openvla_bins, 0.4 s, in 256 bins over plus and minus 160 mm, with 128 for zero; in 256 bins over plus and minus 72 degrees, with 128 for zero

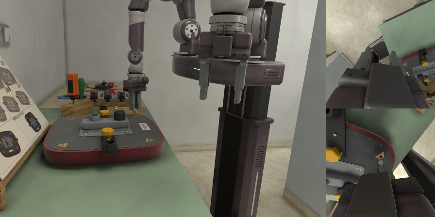R -129 -7 1093, -5 97 23, 70 -13 70, 17. L 118 -28 499, -4 97 23, -93 -12 35, 58. Base. Camera 1156, 4 -97 -23

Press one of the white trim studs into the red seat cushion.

130 140 129 128 128 128 0 128 128 128 128 128 128 157 128 128 128
